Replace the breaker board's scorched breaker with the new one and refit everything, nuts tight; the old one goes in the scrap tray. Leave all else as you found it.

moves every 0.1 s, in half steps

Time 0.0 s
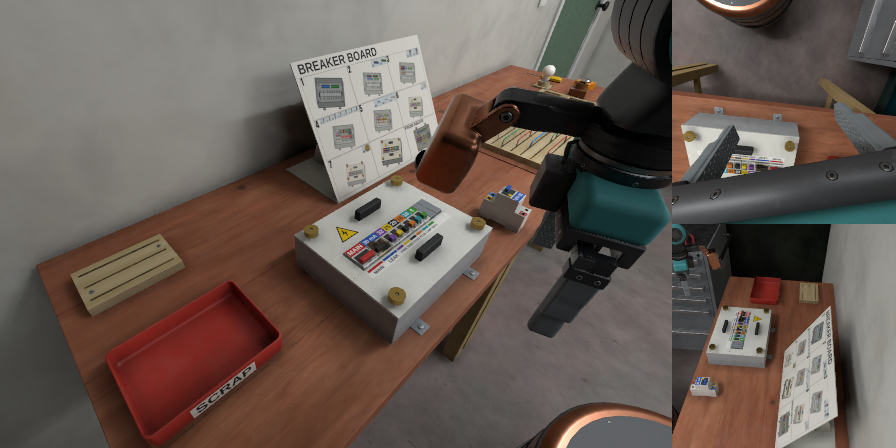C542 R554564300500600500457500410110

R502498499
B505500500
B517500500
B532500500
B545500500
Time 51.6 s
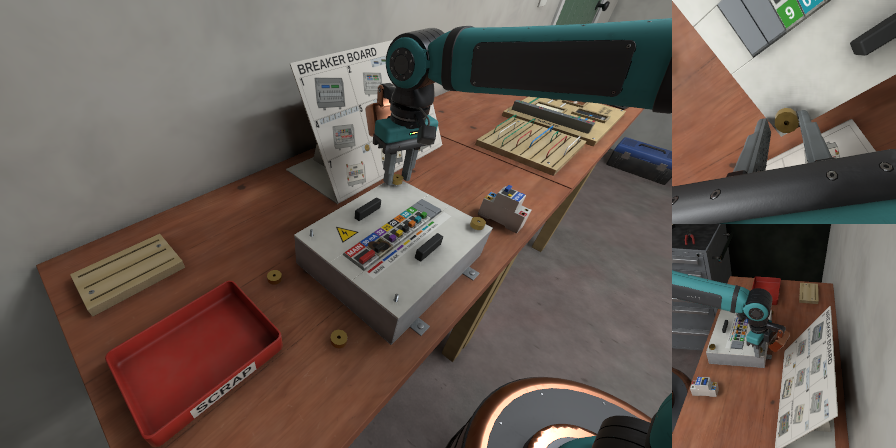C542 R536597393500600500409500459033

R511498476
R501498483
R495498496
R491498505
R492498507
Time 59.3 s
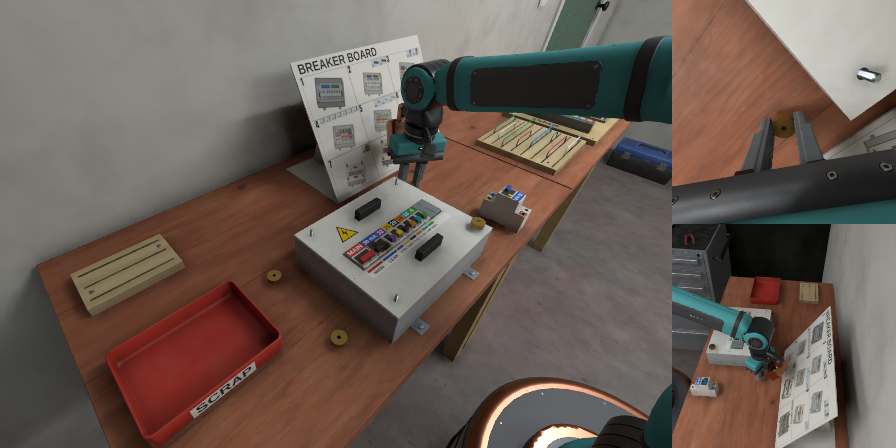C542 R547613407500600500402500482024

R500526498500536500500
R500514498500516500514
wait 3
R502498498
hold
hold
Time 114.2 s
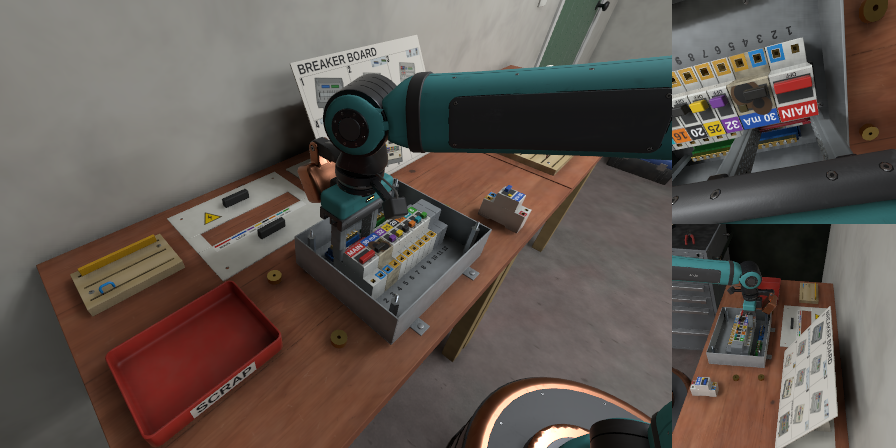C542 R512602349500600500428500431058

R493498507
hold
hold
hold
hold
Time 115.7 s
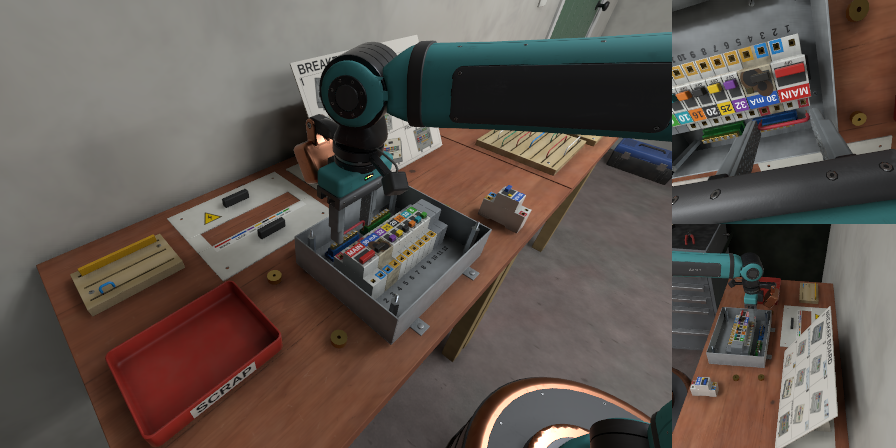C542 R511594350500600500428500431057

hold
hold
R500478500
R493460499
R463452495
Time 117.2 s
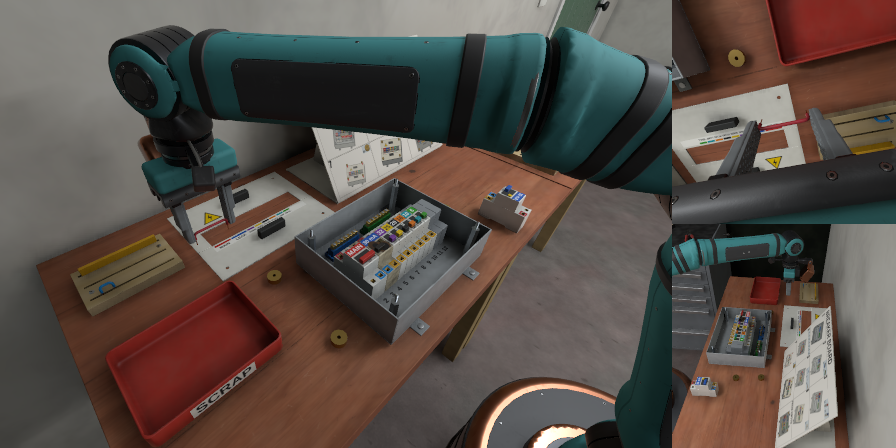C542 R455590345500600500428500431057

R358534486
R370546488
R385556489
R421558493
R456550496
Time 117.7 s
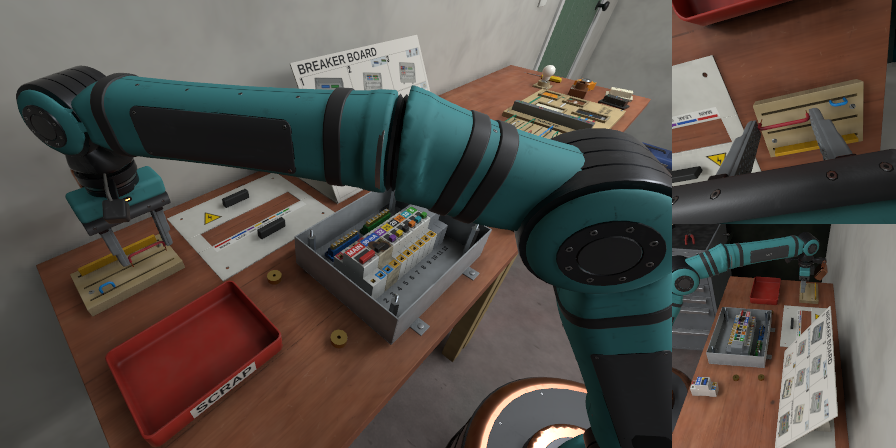C542 R427601342500600500428500431057

R486530497
R499512499
hold
hold
R501498501
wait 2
R503498503
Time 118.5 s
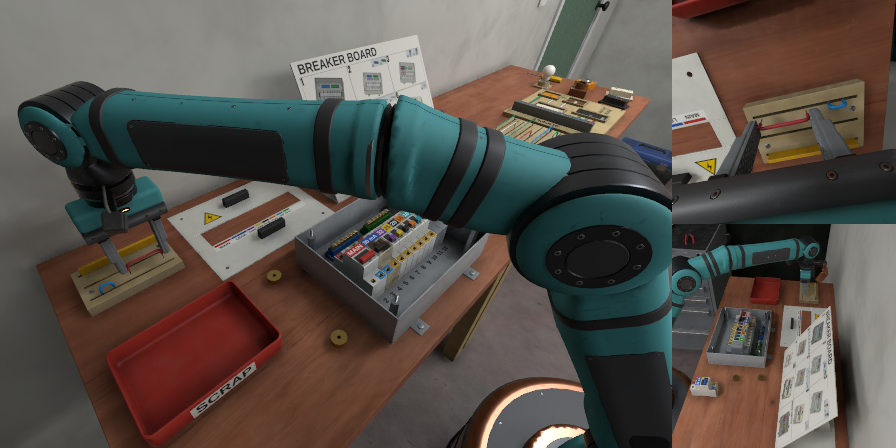C542 R425605342500600500428500431057

hold
hold
hold
R503502500
R503508500
R503512500
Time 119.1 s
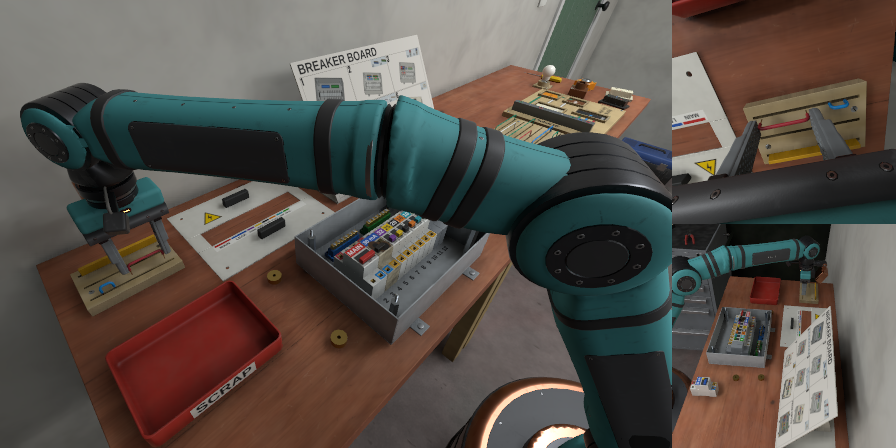C542 R425606342500600500428500431057

R501514501
R501512501
R503512500
R503510500
R503508500
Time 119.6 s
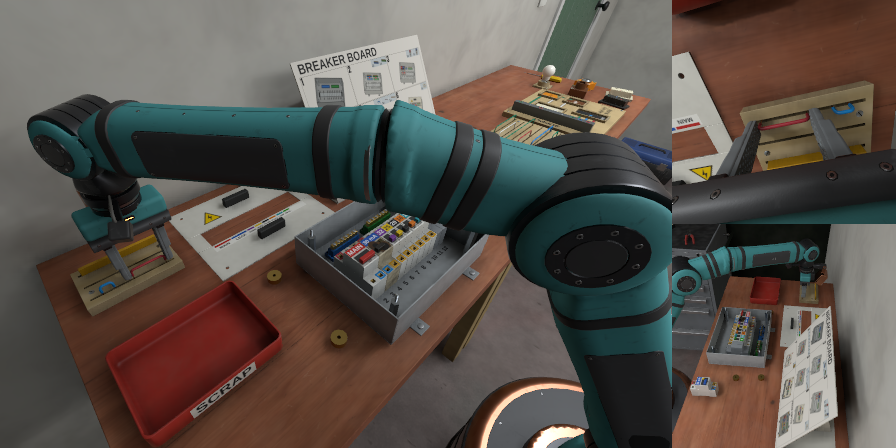C542 R425609342500600500428500431057

hold
hold
hold
R503498500500500500513
hold
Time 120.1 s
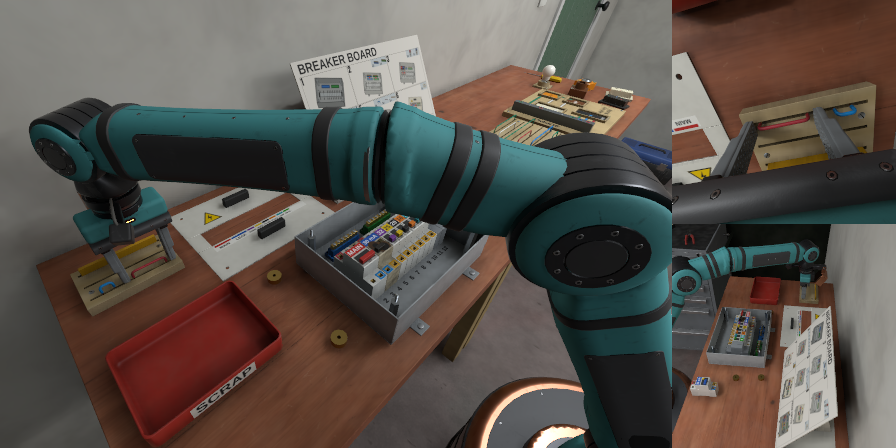C542 R425610342500600500428500431070

hold
hold
R501482501
R501458501
R516430501500488500500
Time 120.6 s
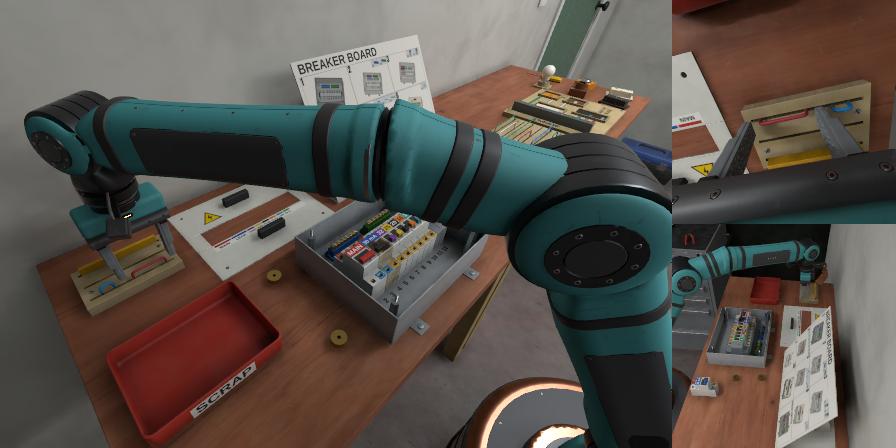C542 R425607342500600500428500430070

R541408501500470500500
R579408503500452500487
R617426504500440500500
R646452506500436500500
R661472507500434500500
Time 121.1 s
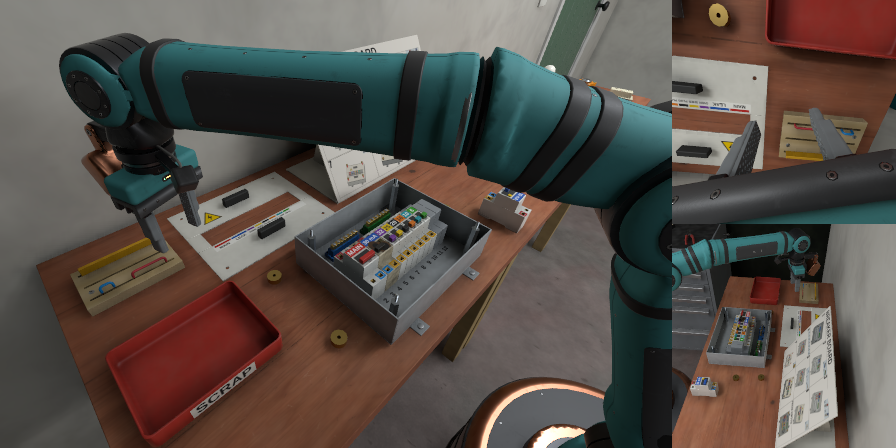C542 R443592343500600500455500411057

R665486509500434500500
R666494507500434500500
R668498506500436500500
R667498505500436500500
R667498507500434498500
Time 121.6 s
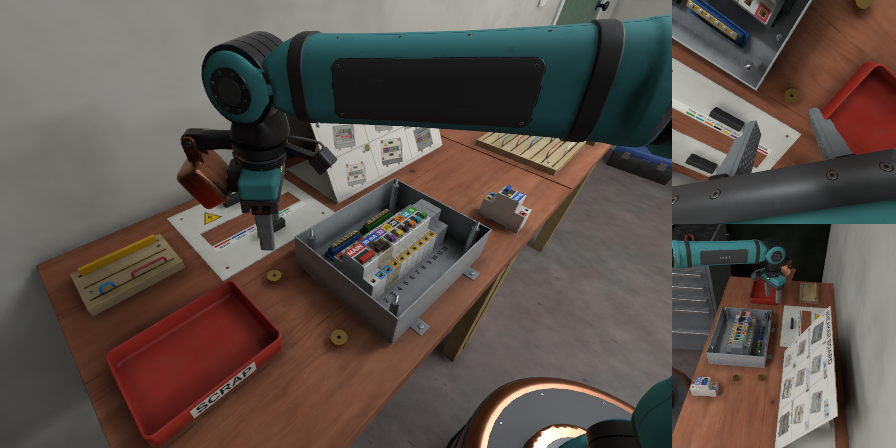C542 R482591344499600500508500400057

R666498507500434498500
R662500507500434498500
R659502506500434500500
R638506505500434500500
R607510503501436498500
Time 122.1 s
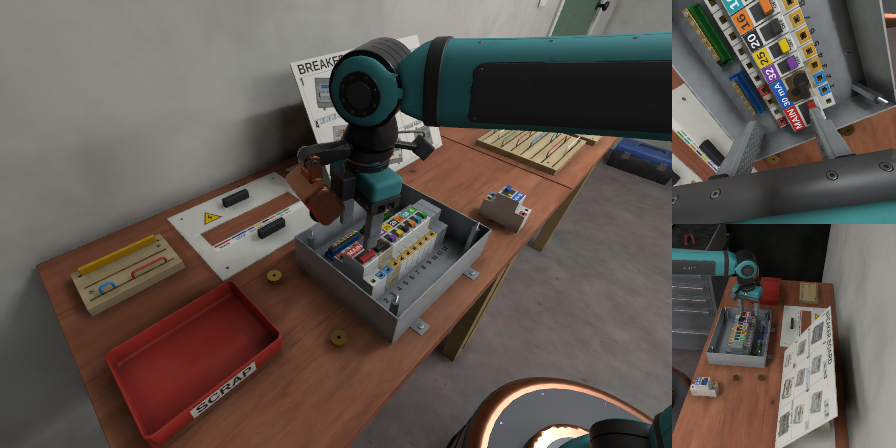C542 R515592346499600500555500416057

R566512502501446498500
hold
hold
R503498500
hold
R501496499500500500500
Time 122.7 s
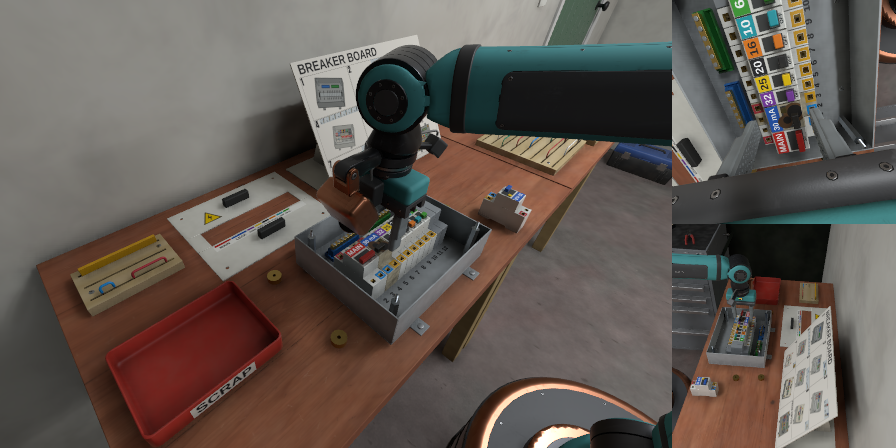C542 R521593346500600500569500428057

R501504499
R503518497
R503530497
R503536497
R501532499
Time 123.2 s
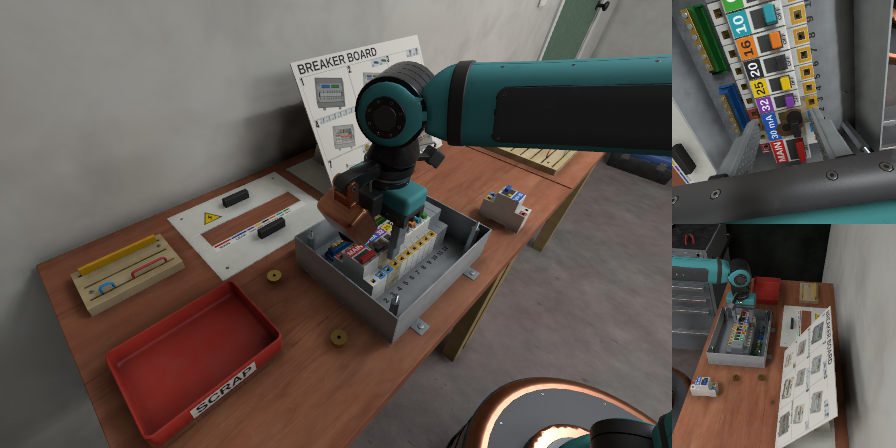C542 R521599346500600500569500428057

R501526499
R501518499
R501512499
hold
hold
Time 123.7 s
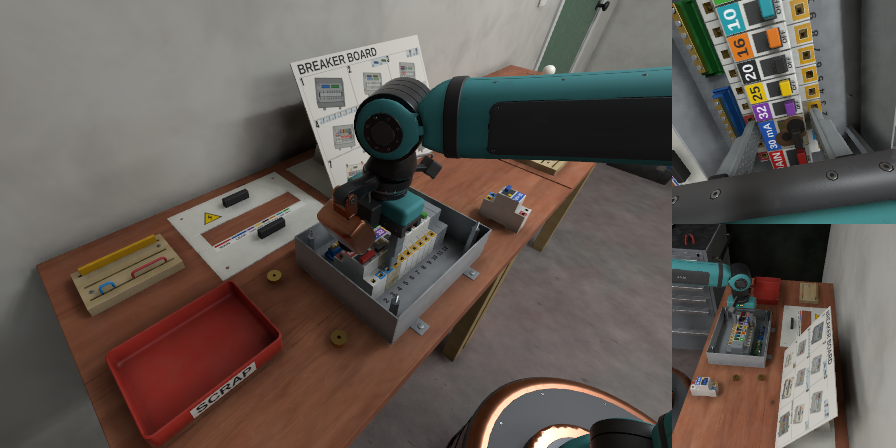C542 R521602346500600500569500428057

hold
R501498499500500500460
R501498499500500500460
R501498499500500500460
R501498499500500500490
R501498499500500500490
R501498499500500500490
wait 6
R501498496
hold
hold
R501494496
R501490496
R501484496
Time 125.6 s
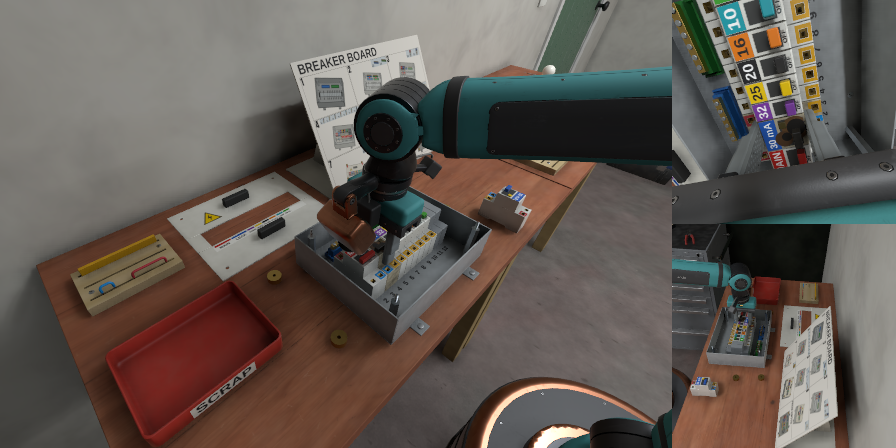C542 R521602346500600500569500428044

R501478496
R501470496
R501468499
R500464500
R501450499
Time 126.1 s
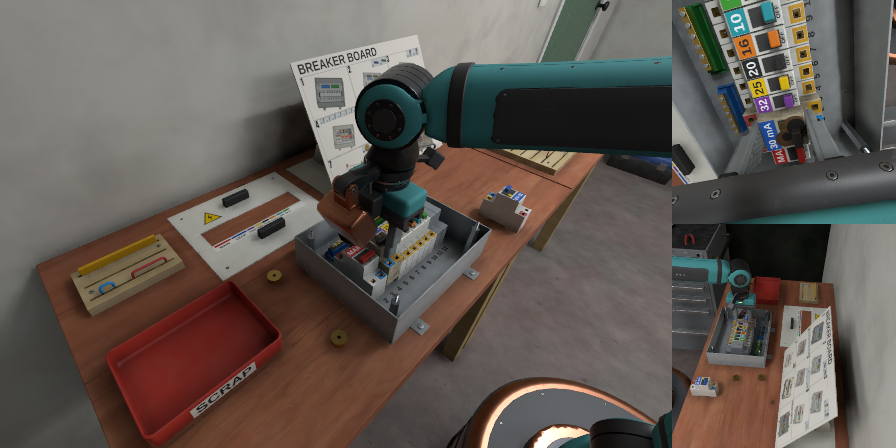C542 R521598345500600500569500428044

R501434499
R501424499
R501428499
R501440499
R501460499
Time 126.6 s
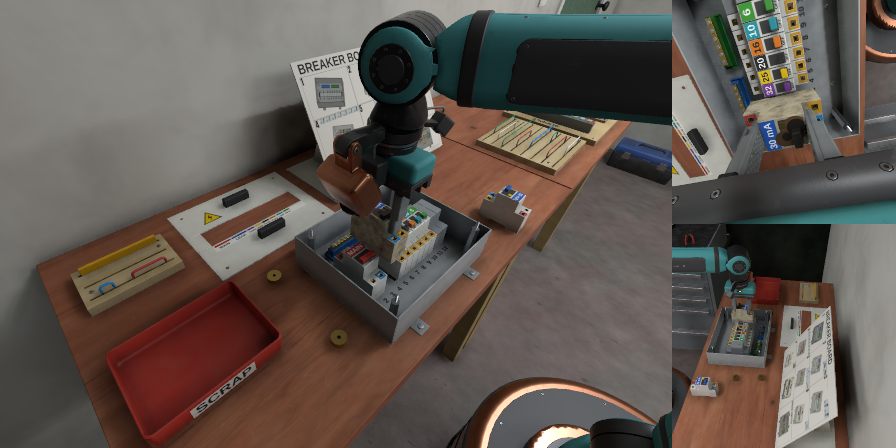C542 R521584345500600500569500428044

R501478499
hold
hold
hold
R494482494
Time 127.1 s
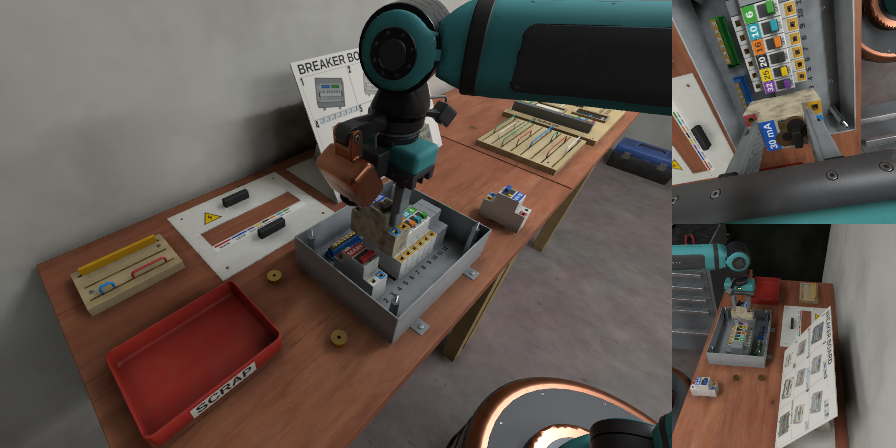C542 R521581345500600500569500428044

R483468486
R451464467
R420472448
R394488431
R383498423
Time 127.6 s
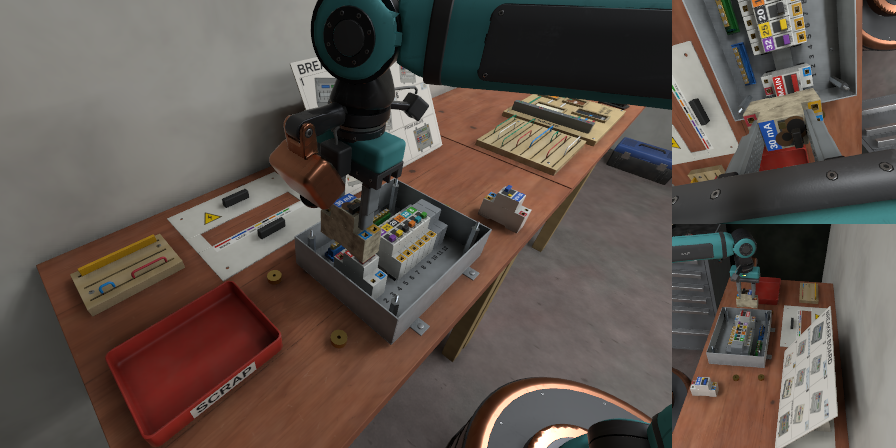C542 R506576336500600500569500428044

R380508420
R378514419
R380518420
R378520422
R378524422
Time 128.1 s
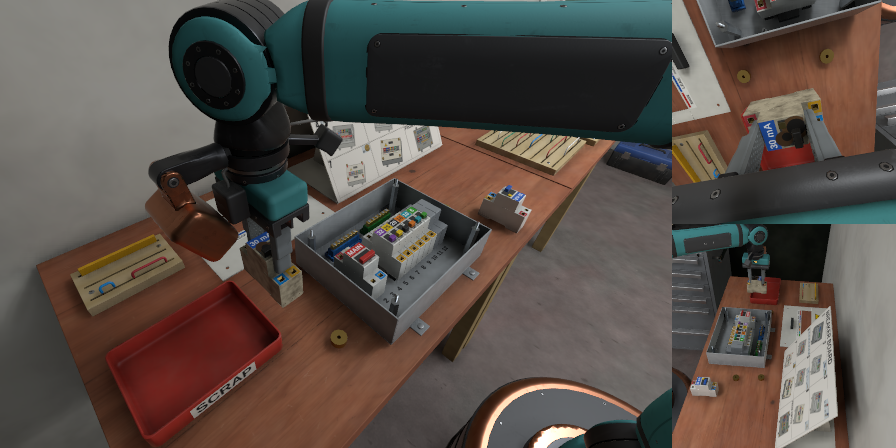C542 R480580319500600500569500428044

R381528422
R390538427
R403544437
R431546456
R461542474
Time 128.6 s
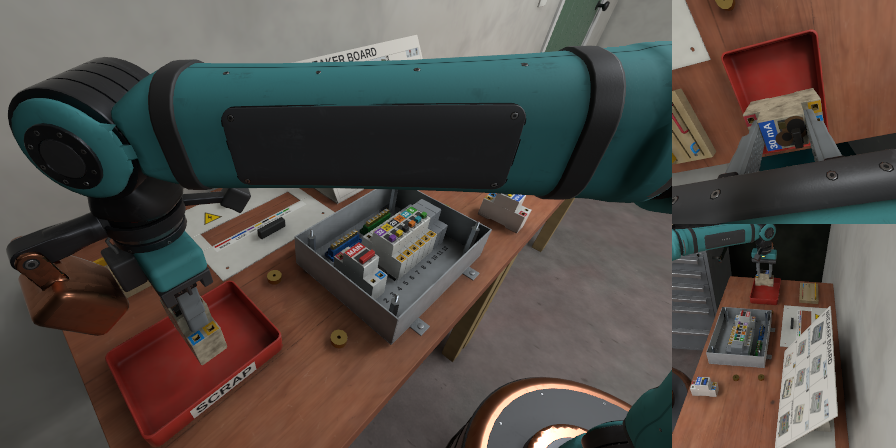C542 R458589305500600500570500428044

R486528489
hold
hold
R501496501
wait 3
R503494503
R504494504
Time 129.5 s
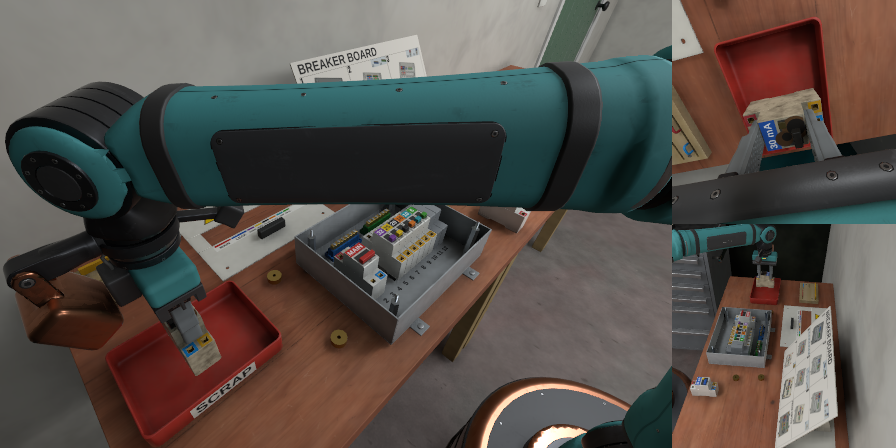C542 R457592304500600500569500428044

hold
hold
hold
R501498504
R502502507
R503510506
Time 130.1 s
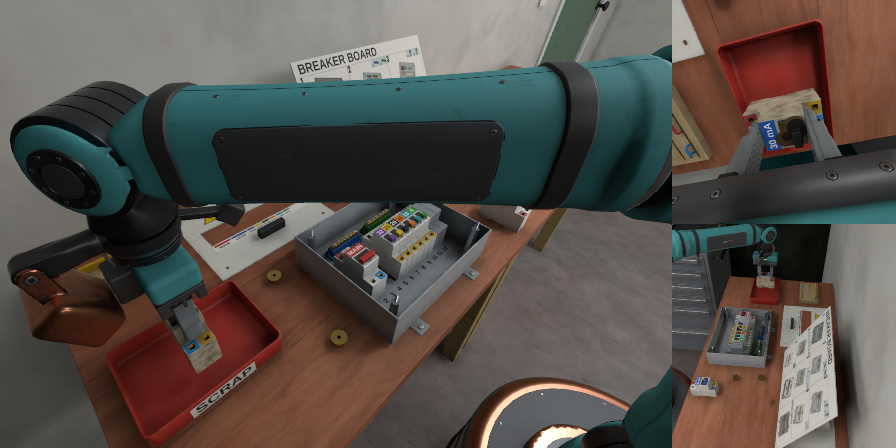C542 R457593305500600500569500428044

R503518503
R503528500
R501534501
R501536501
R503530503
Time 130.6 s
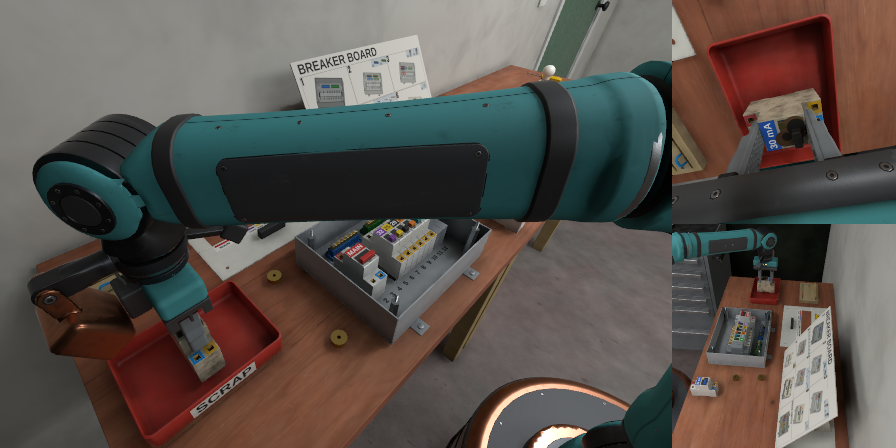C542 R457600306500600500569500428044

R504520501
R504514501500500500516
R503506500
hold
hold
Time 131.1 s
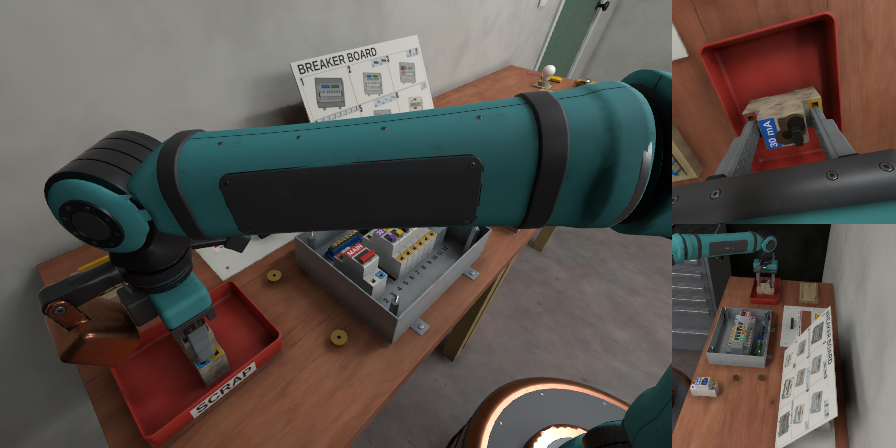C542 R457603305500600500569500428060

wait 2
R501474501
R501450501
R501416501
R509398503
R529402516
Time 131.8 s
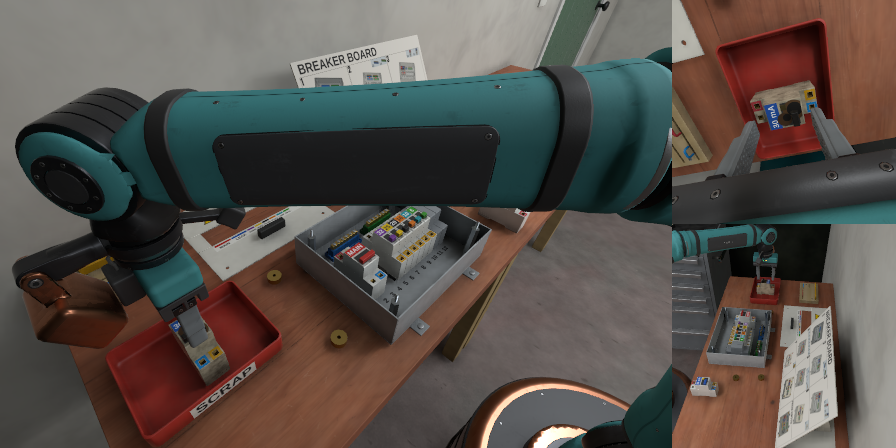C542 R457594306500600500569500428060

R556424532
R590452554
R616474567
R631490574
R636502578500498500500
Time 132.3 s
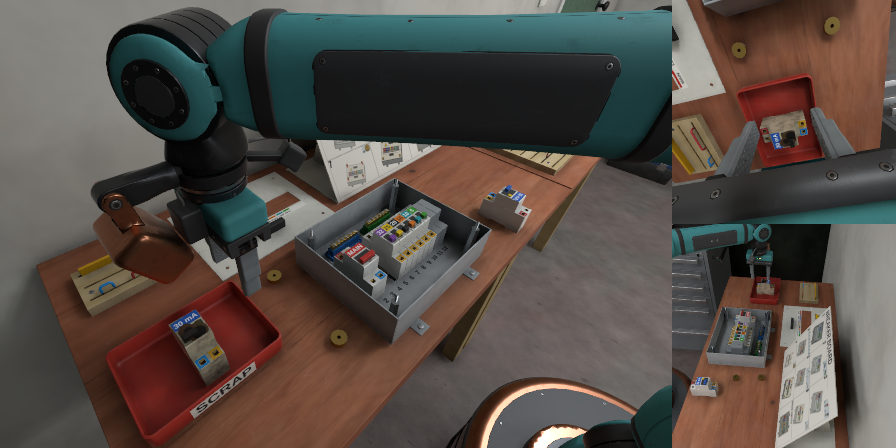C542 R476581317500600500569500428060

R636508578
R636510579
R637510578
R637512578
R636512578
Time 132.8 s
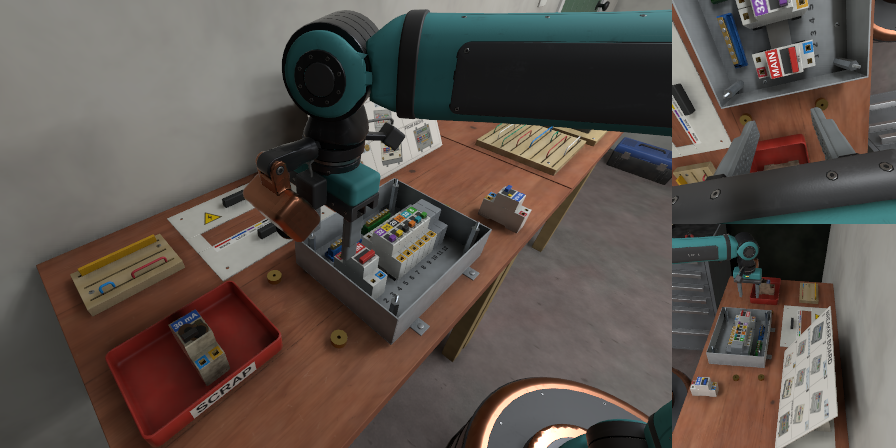C542 R505584333500600499570500429060

R635512579
R635510579
R636510578
R636510578
R636512578
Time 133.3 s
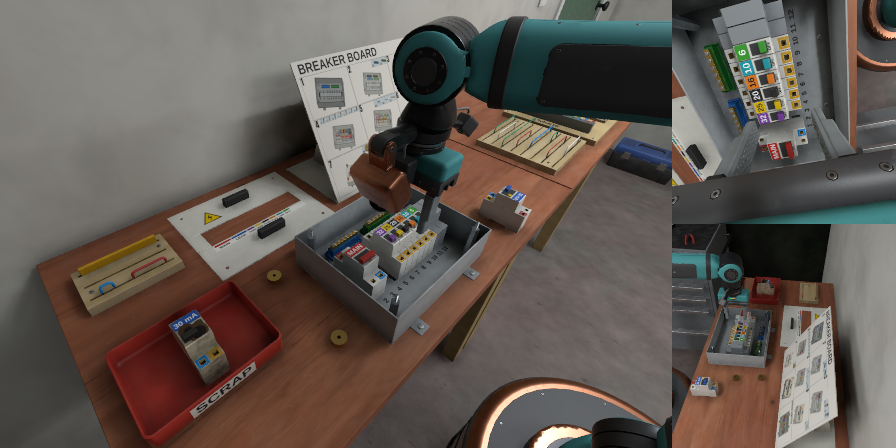C542 R534587350499600499570500429060

R635512579
R635510579
R635510579501498499500
R636510578
R636512578
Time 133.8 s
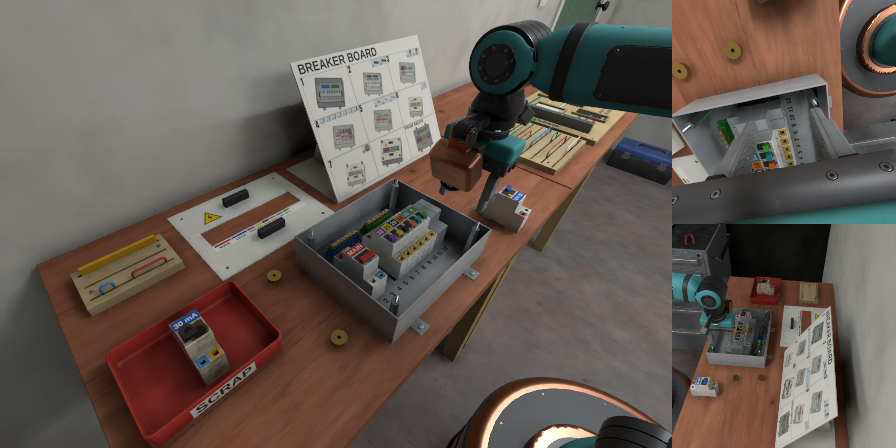C542 R563589367499600499571500429060

R634512578
R632510575
R622510571
R599506557
R572506541
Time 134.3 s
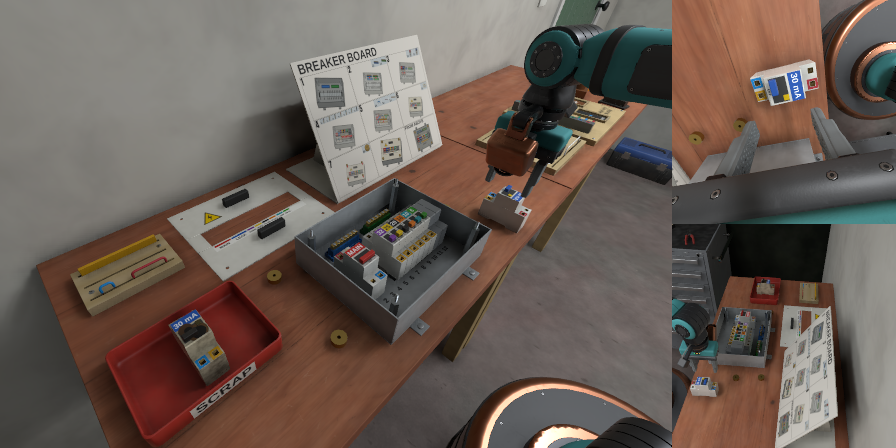C542 R589592383499600499571500429060

R541502524
hold
R507498504
hold
hold
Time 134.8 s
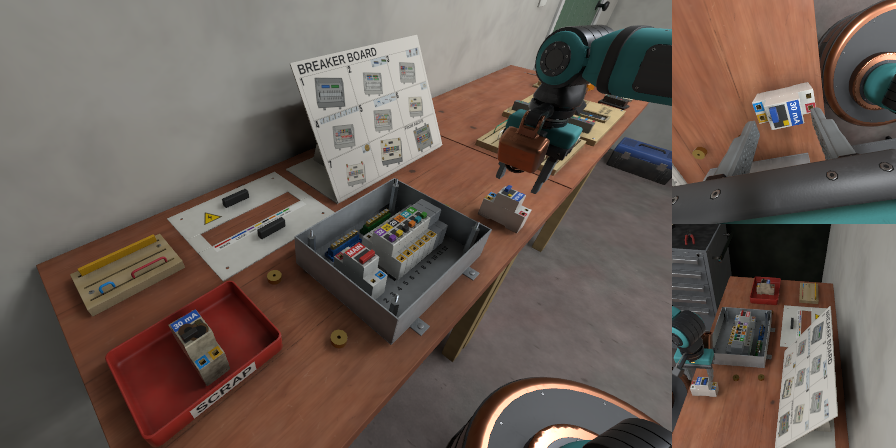C542 R595593386500600500571500429060

hold
hold
R500498497
R499498496
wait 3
R500514497
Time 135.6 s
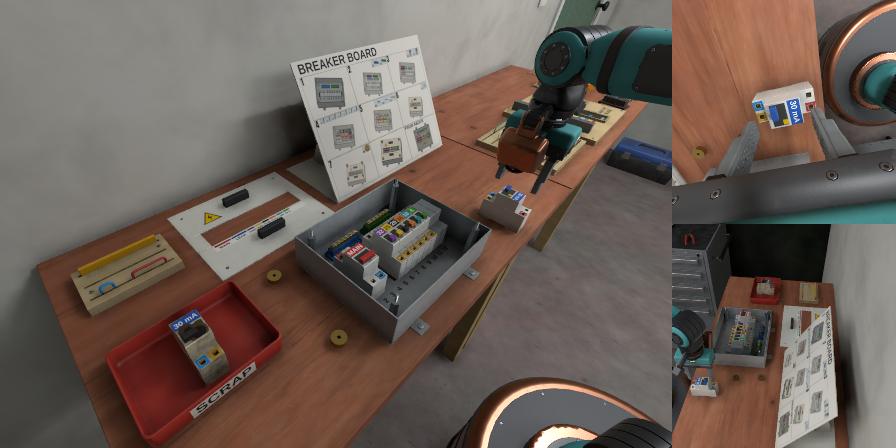C542 R594593386500600500571500429060

R500530494500498500500
R501544496
R501544496
R501538499
R501530499
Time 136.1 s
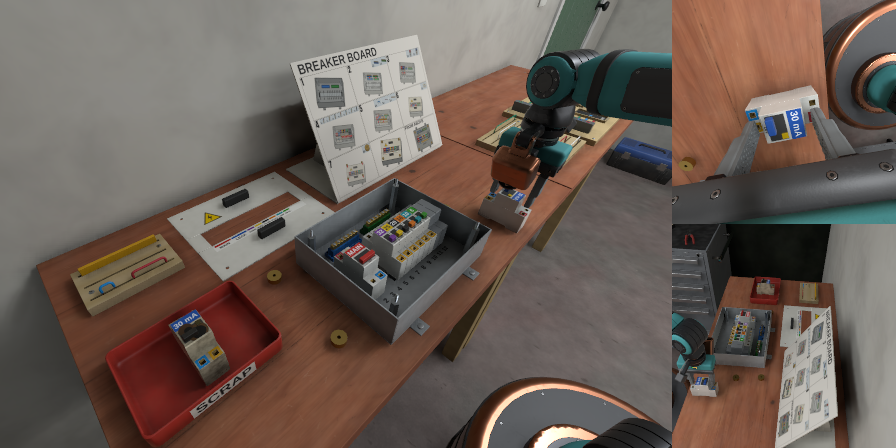C542 R594602385500600500571500430060

R501518499
R501512499
hold
hold
hold
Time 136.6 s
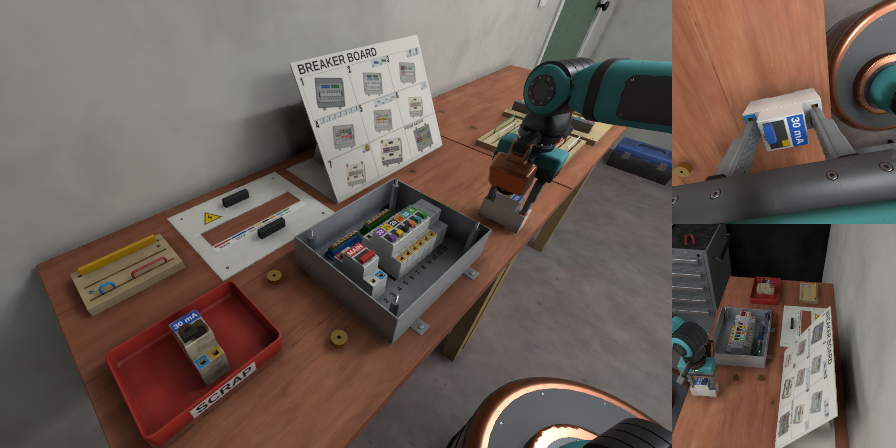C542 R594604385500600500571500430060

R501498499501500501460
R501498499501500501460
R501498499500500500460
R500498497500500500490
R500496497500500500490
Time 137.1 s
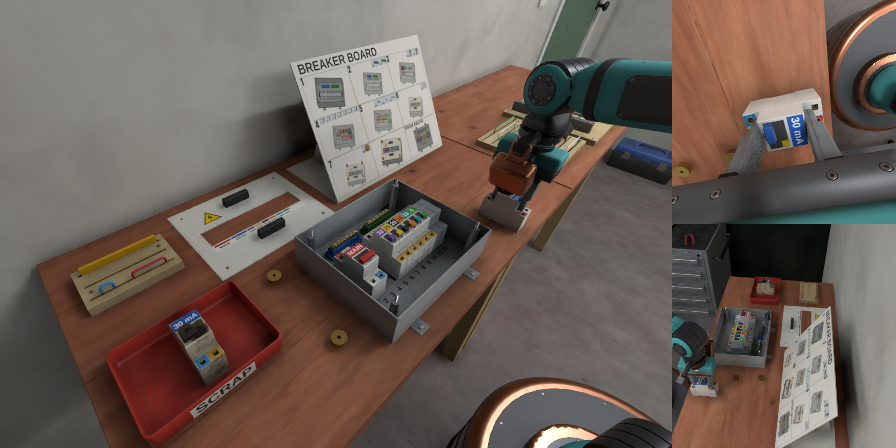C542 R594604385500600500571500430044

R501490499500500500490
R501482499
R501470499
R501470499
R501478499
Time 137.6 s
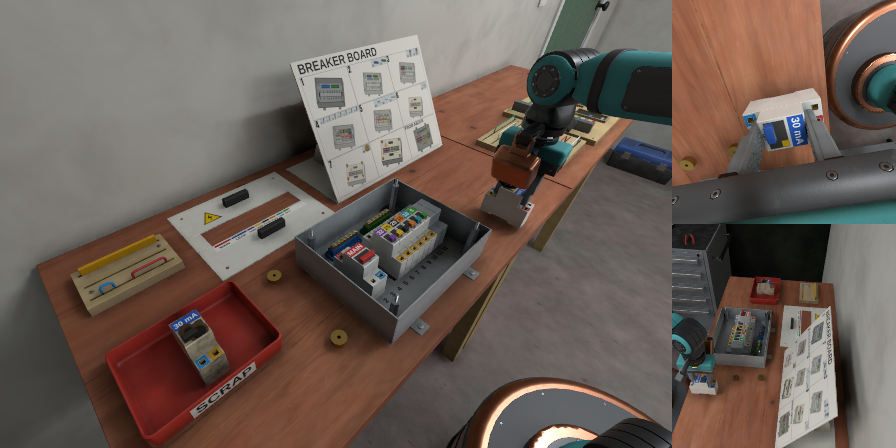C542 R594600385500600500571500430044

R501488499
hold
hold
hold
R497472497500540500500
R492446494501582501500
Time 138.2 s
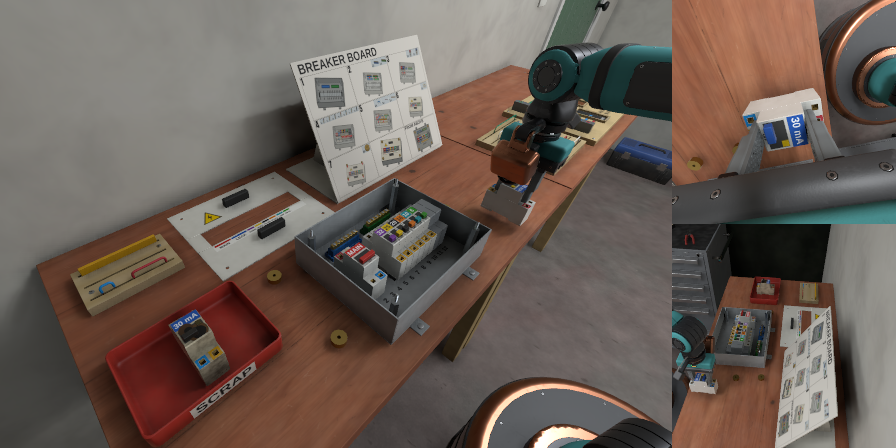C542 R594597385500600500562500422044

R474416484501610501500
R454402471502616501500
R431408458500612500500
R414424450500608500500
R402446445500606500500
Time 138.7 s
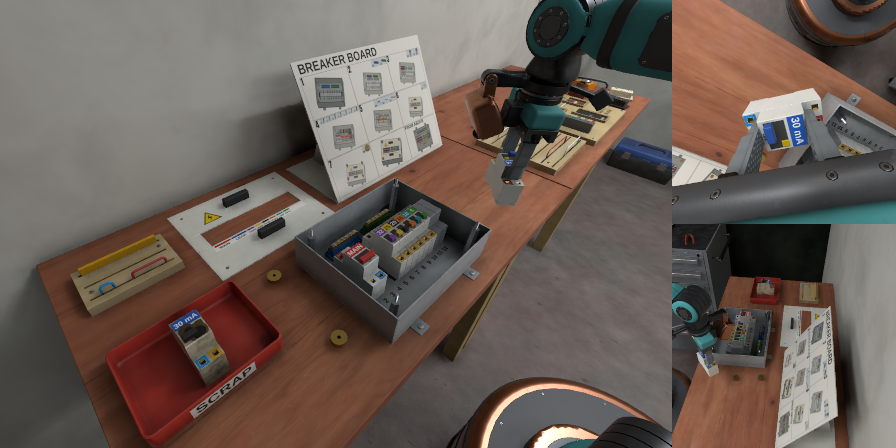C542 R581580378500600501484501401044

R397462441500606502500
R392476438500606502500
R391484438499606503500
R391488436498606501500
R391490436498606501500
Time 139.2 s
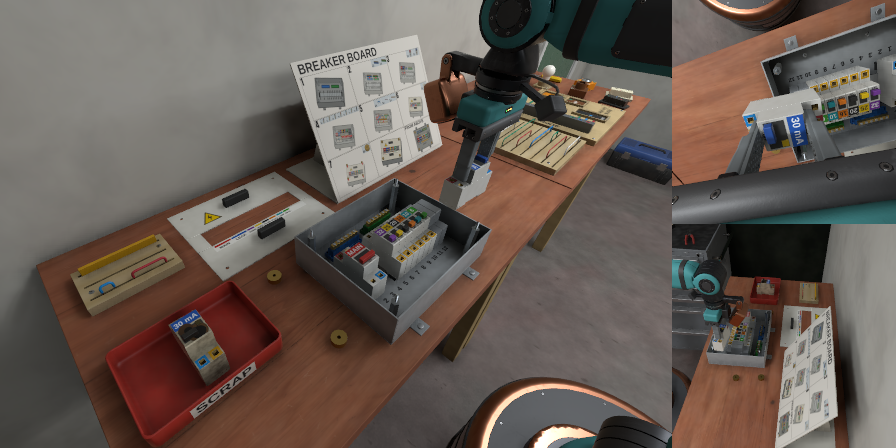C542 R558575365501600500418501443044

R389492437499606502500
R389496437499606502500
R389498438499606502500
R391504438500606502500
R391512438500608502500
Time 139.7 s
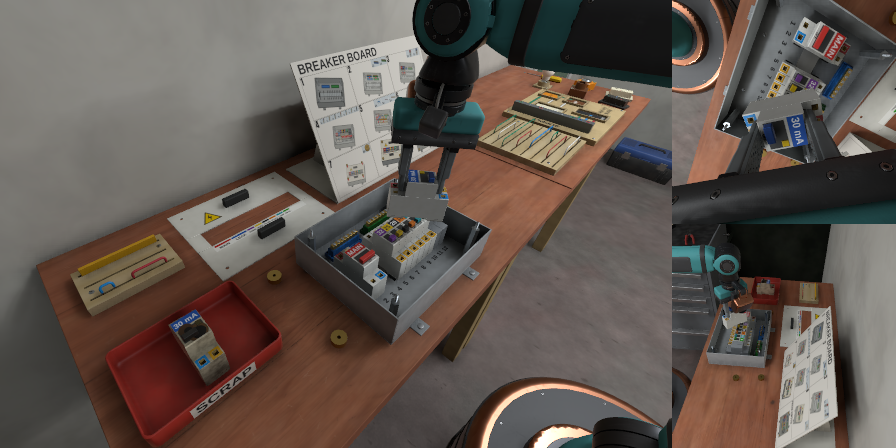C542 R536575354500600500401500511044

R399520443500606500500
R426534456500598500500
R455538474498580501500
R481526489499550503500
hold
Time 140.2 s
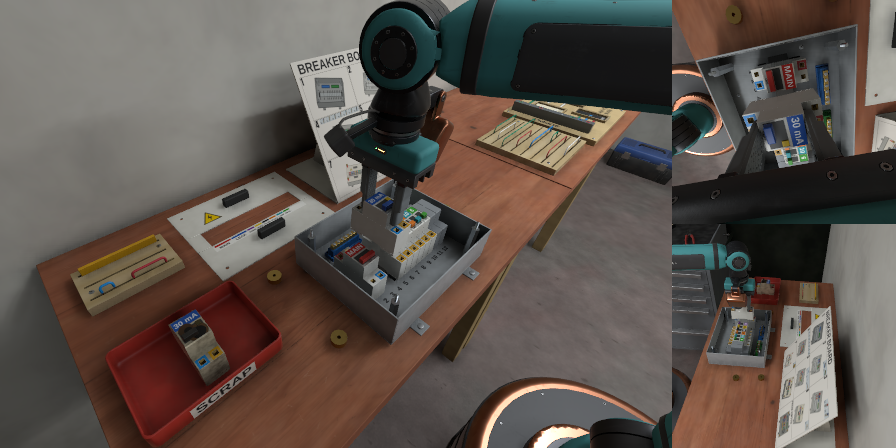C542 R521581345500600500428500570044

R500502497500506500500
hold
hold
hold
R501504501
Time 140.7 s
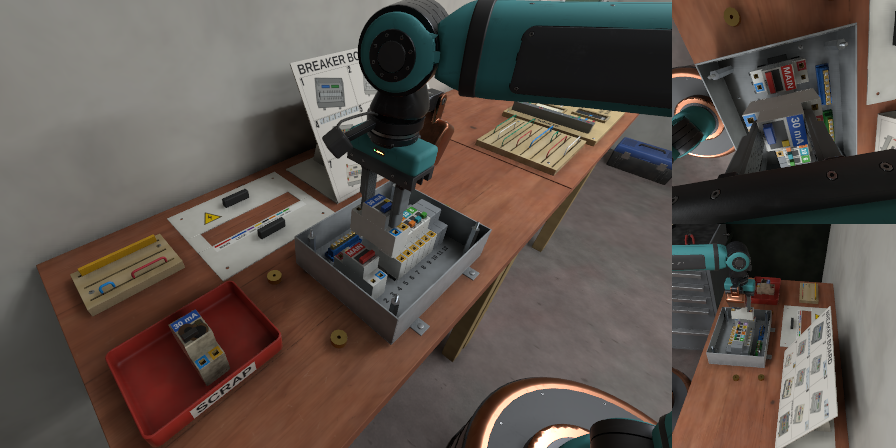C542 R521582345500600500430500572044

R501510501
R501514501
R503514500
R503512500
R503512500
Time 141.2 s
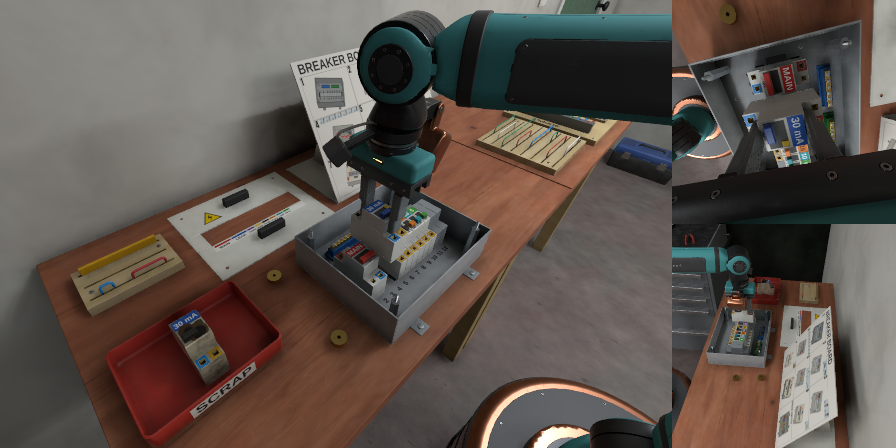C542 R521585345500600500430500571044

R501510499
R501510499
hold
hold
hold
hold
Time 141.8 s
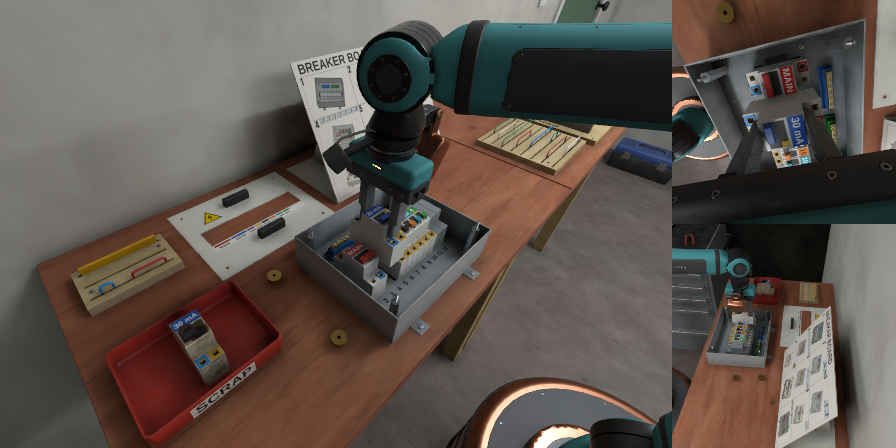C542 R521587345500600500430500571044

R501512499
R501528499
R501544499
R501550499
R503548500
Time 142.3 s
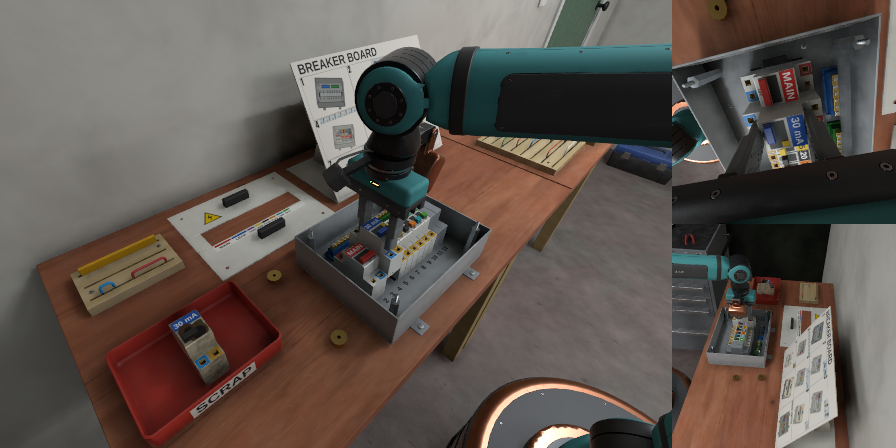C542 R521594345500600500430500571044

R503542500
R503534500
R501526499
R501522499
R501518499
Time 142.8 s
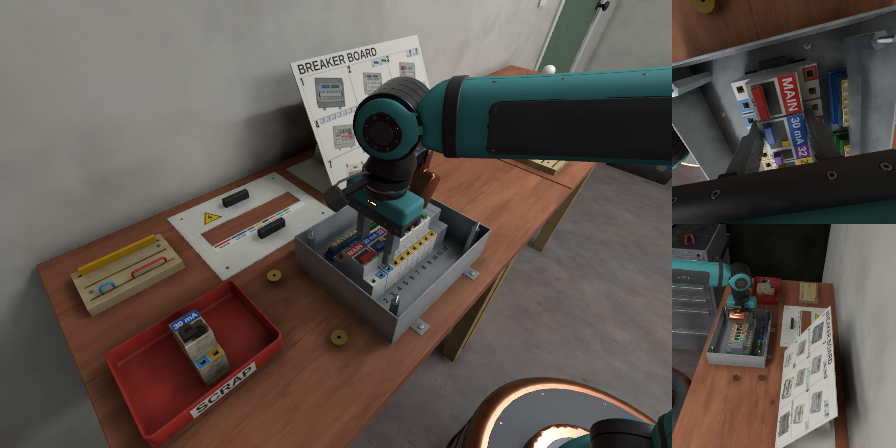C542 R521602345500600500430500571044

R501516499
R500520500
R500526500
R500530500
hold
hold
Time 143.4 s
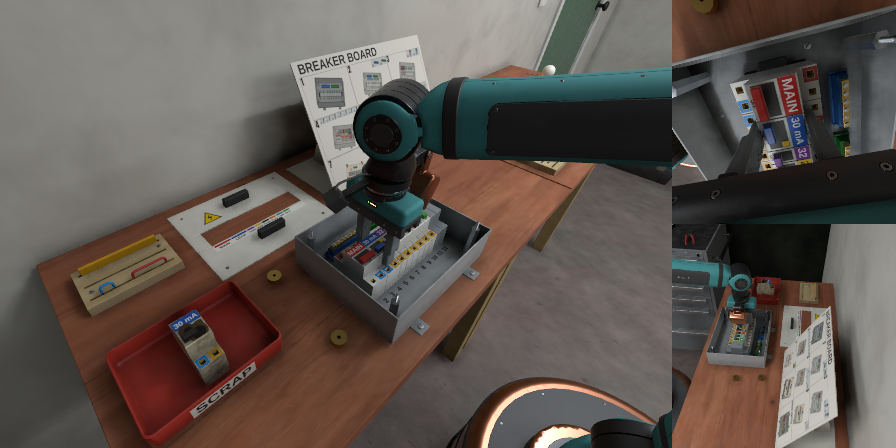C542 R521603346500600500430500572044

R501520499
R501512499
R501504499
R501498499
R501496499
R501494499
hold
hold
R501494499500500500512
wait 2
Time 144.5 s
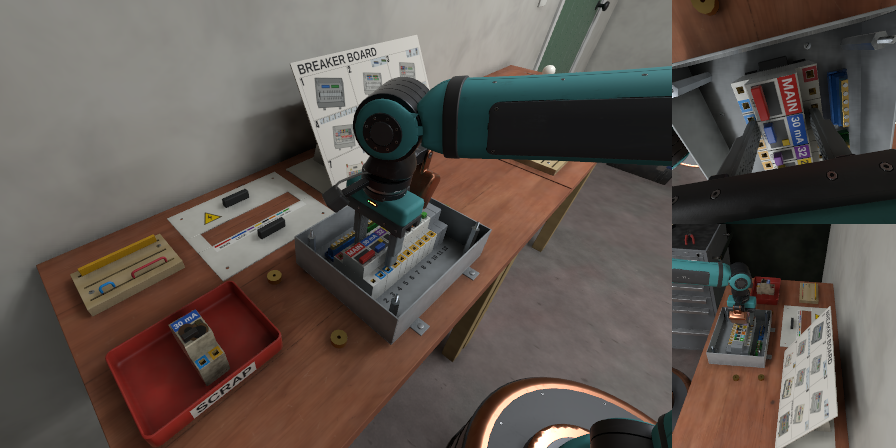C542 R521602345500600500430500571056

hold
R503486500
R503464500
R499440499500494500500
R493424499500486500500
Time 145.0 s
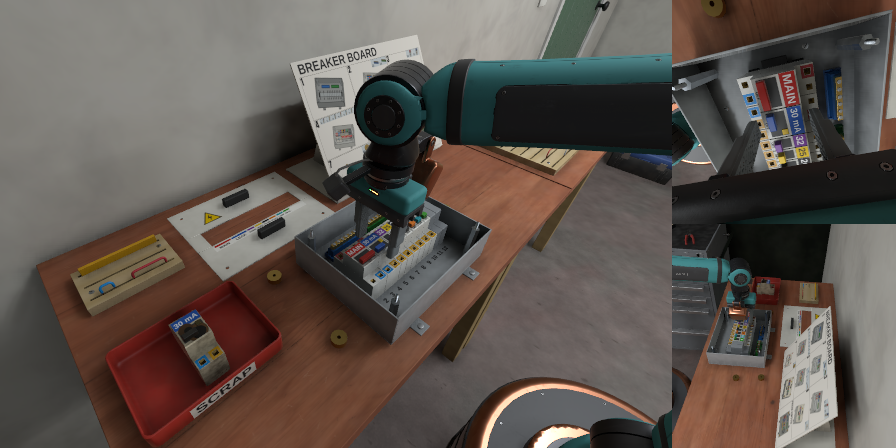C542 R521596345500600500429500570056

R466430497500472500500
R427450496500456500500
R387478493500446500514
R362500494500440500500
R353514492500440500500
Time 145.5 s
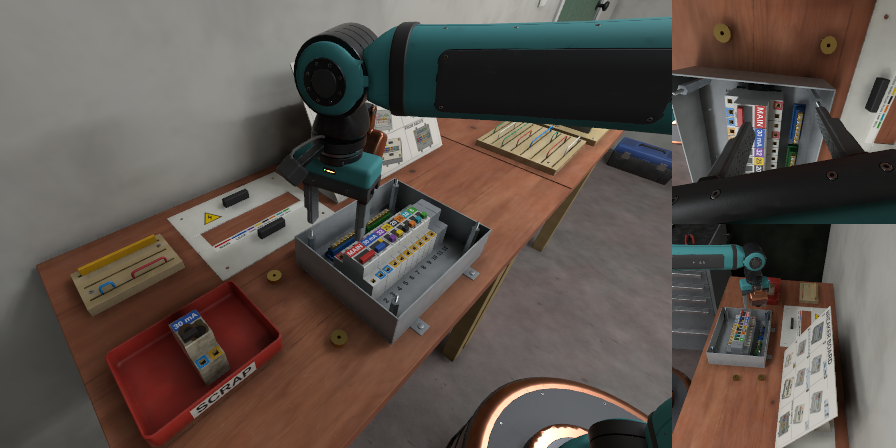C542 R501589345500600500409500541070

R351522491500438500500
R350526491501438502500
R352528492499438502500
R352530492498440502500
R351530493500440502500
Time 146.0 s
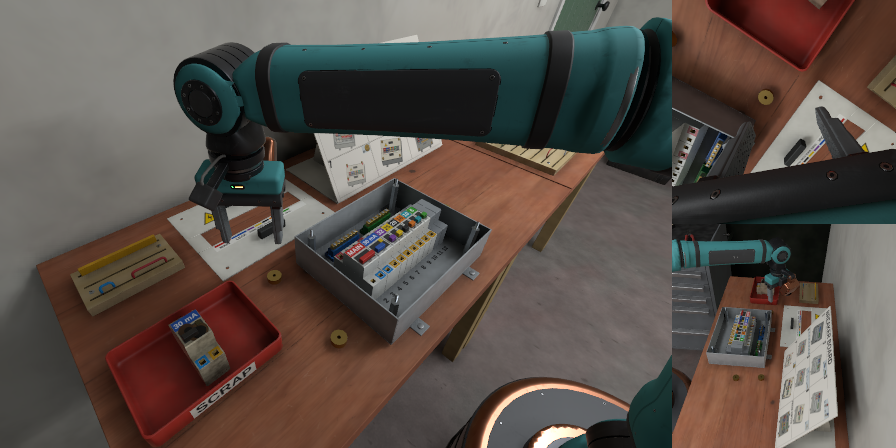C542 R468595343500600500400500496070

R350530493500440502500
R350530494500438502500
R355528493500438502500
R361528493499440502500
R381522493500440500500
